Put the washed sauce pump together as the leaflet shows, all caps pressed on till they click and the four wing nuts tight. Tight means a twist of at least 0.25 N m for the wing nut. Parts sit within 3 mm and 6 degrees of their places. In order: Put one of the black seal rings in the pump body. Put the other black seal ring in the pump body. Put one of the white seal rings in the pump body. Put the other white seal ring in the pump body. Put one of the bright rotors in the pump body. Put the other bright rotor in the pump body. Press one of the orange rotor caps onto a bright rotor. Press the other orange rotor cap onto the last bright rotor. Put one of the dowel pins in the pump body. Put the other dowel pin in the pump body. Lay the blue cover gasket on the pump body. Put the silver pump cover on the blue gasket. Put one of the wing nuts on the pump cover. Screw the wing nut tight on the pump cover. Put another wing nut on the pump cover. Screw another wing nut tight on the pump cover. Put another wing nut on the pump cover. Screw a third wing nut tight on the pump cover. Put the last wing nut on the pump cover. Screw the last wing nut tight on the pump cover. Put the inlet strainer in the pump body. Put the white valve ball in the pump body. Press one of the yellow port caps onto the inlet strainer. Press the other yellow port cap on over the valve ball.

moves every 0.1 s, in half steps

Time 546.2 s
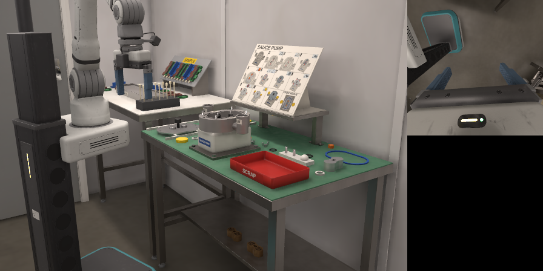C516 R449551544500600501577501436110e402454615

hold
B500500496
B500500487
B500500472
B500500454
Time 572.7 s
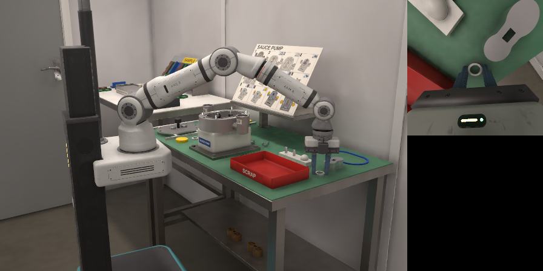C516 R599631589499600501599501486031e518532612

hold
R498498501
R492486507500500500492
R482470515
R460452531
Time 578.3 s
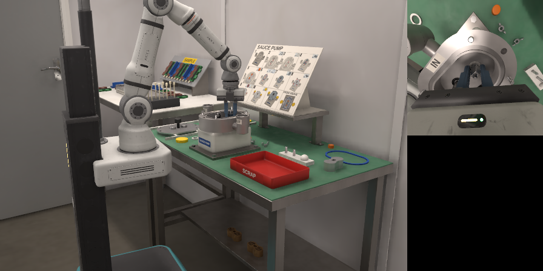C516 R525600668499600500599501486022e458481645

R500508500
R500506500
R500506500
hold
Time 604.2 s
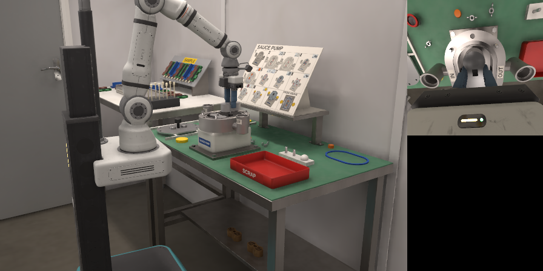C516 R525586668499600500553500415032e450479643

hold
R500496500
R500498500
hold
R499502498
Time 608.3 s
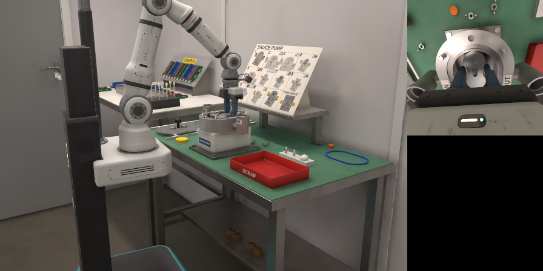C516 R525596668499600500552500415041e456480645

R508440493499510503500
R524436483498520505500
R554452466496534508500
R580472450496546512500
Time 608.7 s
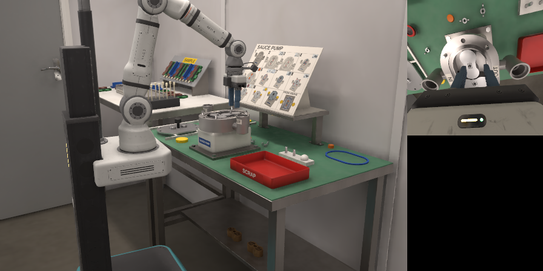C516 R530584665496600499540500408038e455480643

R602486440497558514500
R610486439497566516500
R609478442498574518500
R610474446500578519500
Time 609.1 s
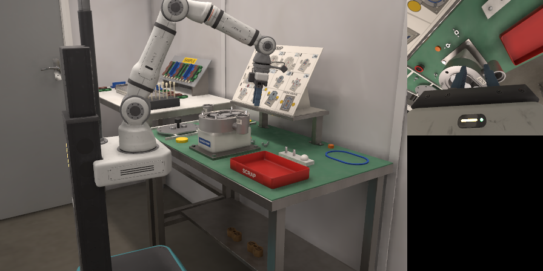C516 R553580652484599502493501400038e476487642

R614472451505582520500
R616474456509586518500
R621486463511588517500
R623502471514588516500
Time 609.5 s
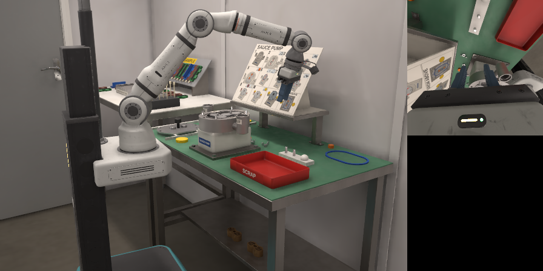C516 R577575643476595519437500423038e499503635

R621530482517588513500
R617556494519586510500
R606580506519582506500
R600594517520580503500
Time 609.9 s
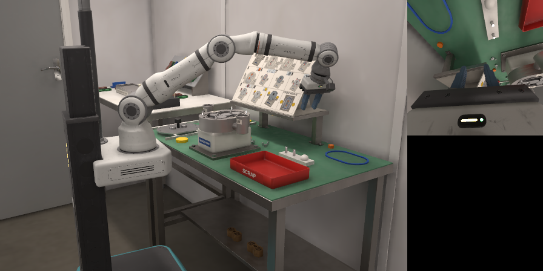C516 R601586641487589543403499474038e517524627

R590600527519574500500
R583602536516568498500
R577602549514560497500
R573596561511550494500
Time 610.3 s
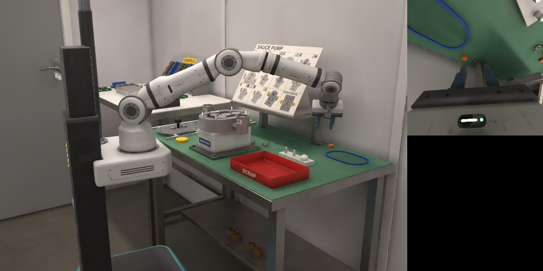C516 R619607648511584554403498523038e523535626

R563586575507532495500
R552574581503516497500
R538556571
R523536553
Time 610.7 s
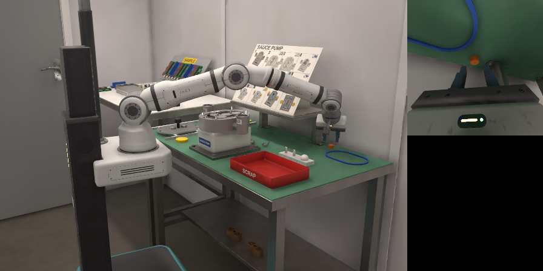C516 R630623662520582554407498537038e529549633

R508516529
R502506512
hold
hold
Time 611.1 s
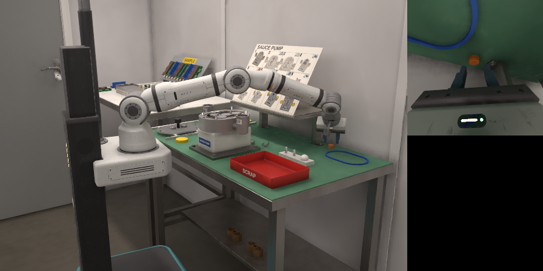C516 R631625666520582554407499537038e530552635

R500508500
R500518500
R502520499
R502514499500500500477
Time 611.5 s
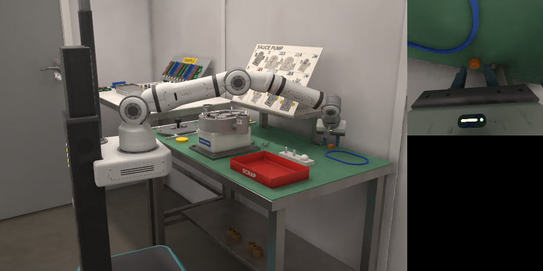C516 R632628666520582554407499537038e530554635

hold
hold
hold
hold
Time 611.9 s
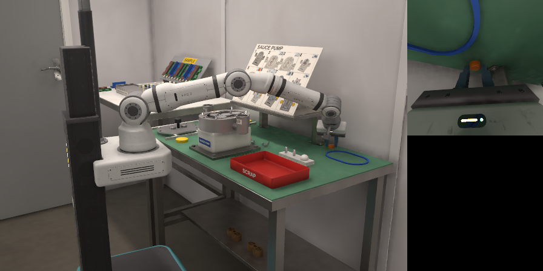C516 R632629666520582554407499537024e530555635

hold
R499498498
R498486488
R495470474500500500490
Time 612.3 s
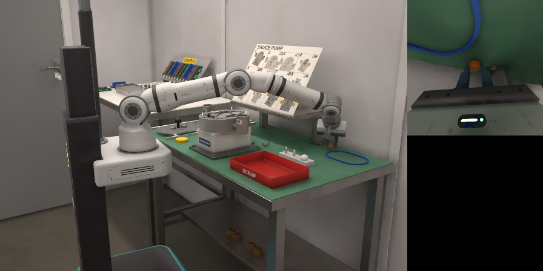C516 R631627664520582554407499537023e530554635

R489454446
R484446421
R474436405
R463426409
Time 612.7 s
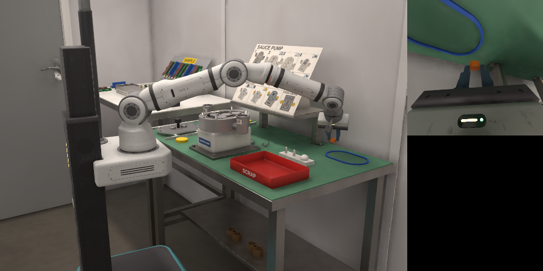C516 R627615648521582554407499538023e527544627

R448414427
R434410447500502500500
R421408469500508500500
R411412487498514501500
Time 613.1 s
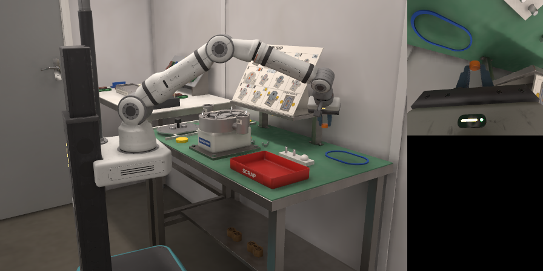C516 R613596638524581553409499541023e515522622

R402422505499520503500
R395434516499522503500
R389448523501522502500
R384460527500522500500
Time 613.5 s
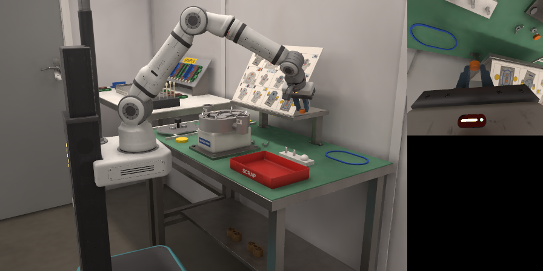C516 R591583641532581549417499556023e492498626

R382472532500518500500
R381480534499512503500
R380490539
R381496541
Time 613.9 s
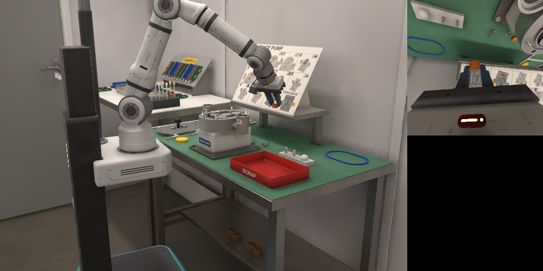C516 R566580648535582545421499562023e469484632

R380500545
R381504547
R385508554
R391512558
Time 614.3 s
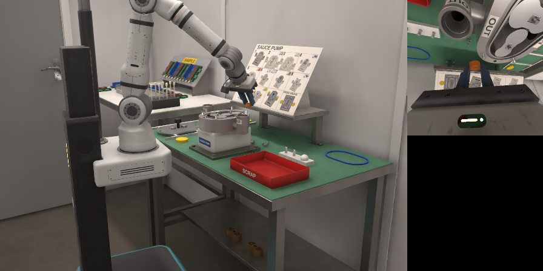C516 R541581659535582545421499562023e447478636

R405516562
R424520559
R452524543
R476526523
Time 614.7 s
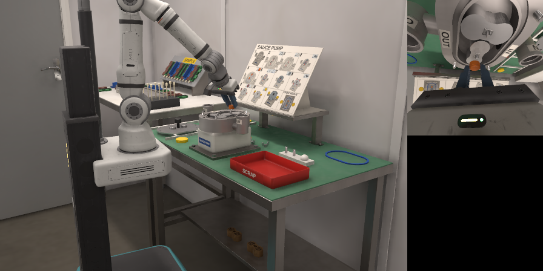C516 R527585669535582545421499562023e435477637

R493518509502500499500
hold
hold
hold
hold
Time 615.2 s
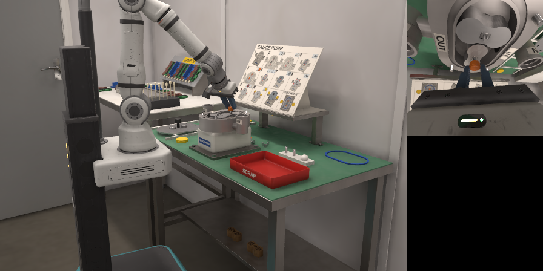C516 R526587670535582546421499562023e436477637

hold
R500500500
R501504502
R501508502
R500512500
R500516500
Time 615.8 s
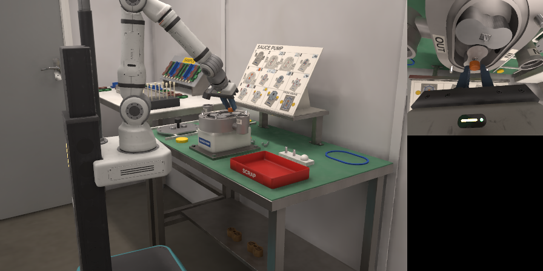C516 R526588670535582546421499562023e437477637

R500518500
R500516500498500501500
R500514500
hold
